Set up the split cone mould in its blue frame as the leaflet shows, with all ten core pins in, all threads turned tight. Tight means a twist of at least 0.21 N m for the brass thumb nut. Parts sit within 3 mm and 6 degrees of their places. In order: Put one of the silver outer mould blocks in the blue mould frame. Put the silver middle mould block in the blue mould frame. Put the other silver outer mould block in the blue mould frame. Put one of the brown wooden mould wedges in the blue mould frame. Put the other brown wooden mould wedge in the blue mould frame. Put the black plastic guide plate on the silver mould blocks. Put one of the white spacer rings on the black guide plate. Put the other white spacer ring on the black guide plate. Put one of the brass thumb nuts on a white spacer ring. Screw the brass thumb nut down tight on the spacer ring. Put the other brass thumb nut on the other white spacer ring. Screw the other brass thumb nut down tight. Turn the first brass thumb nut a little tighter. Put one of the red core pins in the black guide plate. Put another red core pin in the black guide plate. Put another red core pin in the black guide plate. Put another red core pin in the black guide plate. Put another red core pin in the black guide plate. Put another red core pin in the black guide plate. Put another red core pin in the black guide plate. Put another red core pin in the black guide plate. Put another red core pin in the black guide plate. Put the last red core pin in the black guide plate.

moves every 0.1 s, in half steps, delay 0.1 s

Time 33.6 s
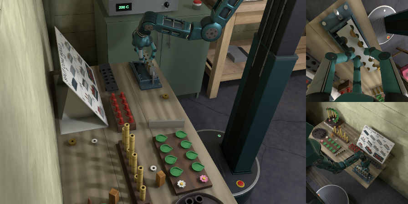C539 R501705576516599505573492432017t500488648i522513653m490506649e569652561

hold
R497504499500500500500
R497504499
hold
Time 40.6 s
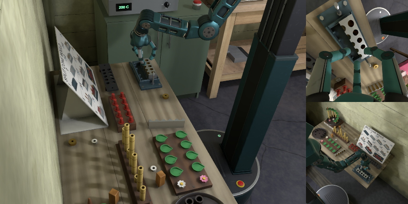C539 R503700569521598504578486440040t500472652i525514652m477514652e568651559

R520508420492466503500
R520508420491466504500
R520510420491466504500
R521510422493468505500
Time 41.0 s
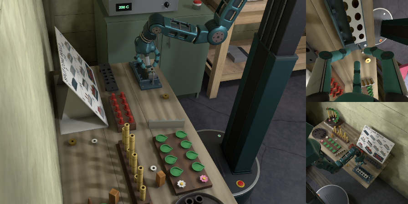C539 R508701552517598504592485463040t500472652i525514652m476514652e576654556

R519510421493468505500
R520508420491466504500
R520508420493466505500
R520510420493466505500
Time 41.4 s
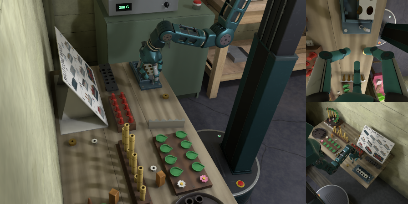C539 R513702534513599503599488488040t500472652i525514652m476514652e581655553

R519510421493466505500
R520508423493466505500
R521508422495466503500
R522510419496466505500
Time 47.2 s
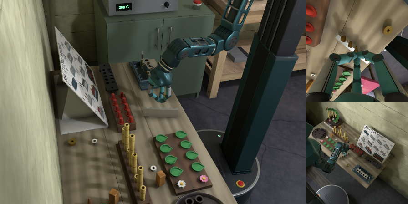C539 R518706509506600501597494525000t500493650i507504650m495503651e583655550

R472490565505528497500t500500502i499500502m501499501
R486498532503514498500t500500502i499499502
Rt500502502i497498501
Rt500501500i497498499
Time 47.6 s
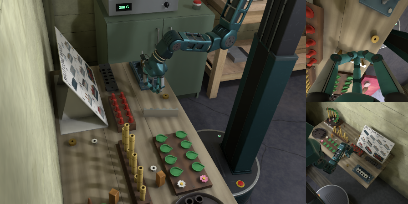C539 R515704518509600502599491512000t500492653i508504654m493504654e582655551

R497502499500500500500t500504498i494496496m507496496
R499494496498496501500t500500498i497498497m504498497
R502484489498490501500t500490500i507504499m494504499
R506488477499484503500t500485500i515509500m484509500
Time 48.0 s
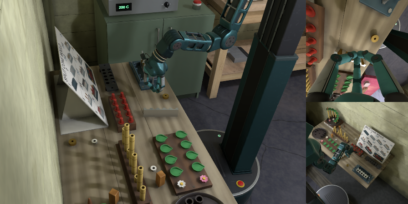C539 R516702517508600502599492515002t500489652i508505652m493504653e582655551

R511502460498478504500t500482500i516509500m483510500
R515516448496472505500i512507500
R517520444497470507500t500494500
R516522450497472507500
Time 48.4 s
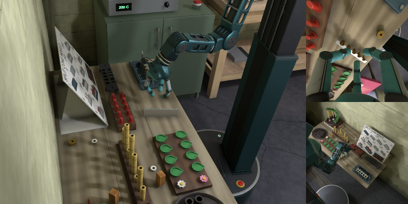C539 R519703507503600501594497534038t500472652i524514652m476514653e584655550

R511522460498478504500
R506524474497484502500
R501524484497488502500
R500520493
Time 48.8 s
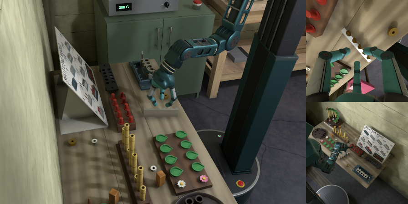C539 R521708500500600500588500547040t500471652i525514652m476514653e585655550

R498510497500498500500
hold
hold
R498520501
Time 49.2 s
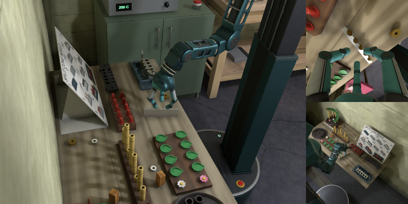C539 R521708500500600500588500548040t500471652i525514652m476514653e585655549

R498536501
R497542499
R497540499
R497534499
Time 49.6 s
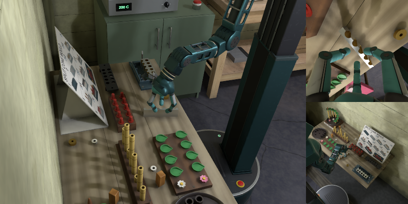C539 R521716500500600500588500548040t500471652i525514652m476514653e585656550

R497524499
R497514499
hold
hold
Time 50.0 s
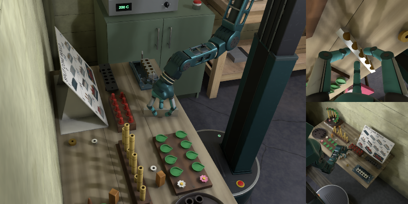C539 R521719500500600500588500548040t500471652i525514652m476514653e585655549

hold
Rt500505500i496498500m505497500
hold
Rt500505500i496498500m505497500
Rt500505500i496498500m505497500
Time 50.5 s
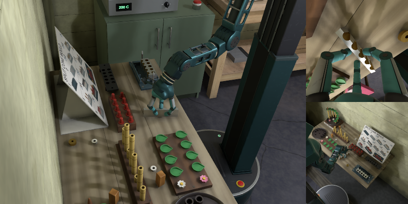C539 R521719500500600500588500548031t500476652i521512652m480512653e585656550

Rt500505500i496498500m505497500
Rt500505500i496498500m505497500
Rt500505500i496498500m505497500
Rt500505500i496497500m505497500
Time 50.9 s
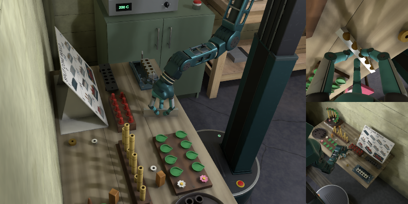C539 R521719500500600500588500548019t500483652i517510653m486508653e585656550

Rt500505500i495497500m505497500
Rt500505500i495497500m505497500
Rt500505500i495497500m506497500
Rt500506499i494497499m506497499
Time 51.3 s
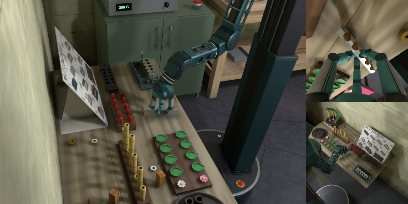C539 R521719500500600500588500548009t500487653i514508654m491505654e585655550

R497504499t500506499i498499499m501499499
Rt500507499
Rt500504498i493496497m506497497
Rt500508495i485491492m513492493
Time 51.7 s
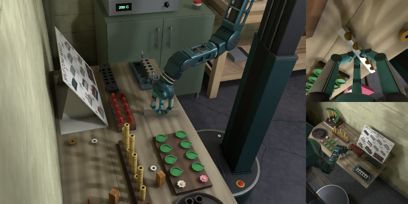C539 R521719500500600500588500548006t500491653i514508654m493504653e585655549

Rt500513491i478487487m519489487
Rt500515491i477487486m520488486
hold
Ri478487486
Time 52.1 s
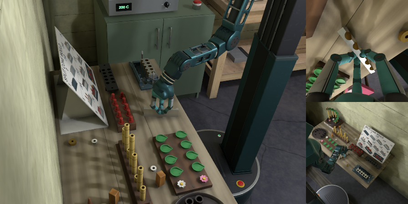C539 R521719500500600500588500548002t500492652i513507653m495503652e585655549

Rt500511493i481489488m516491489
Rt500509495i483490490m514492491
hold
R496492501500502500500
R497474502500504500500
R491460518500510500500t500510495
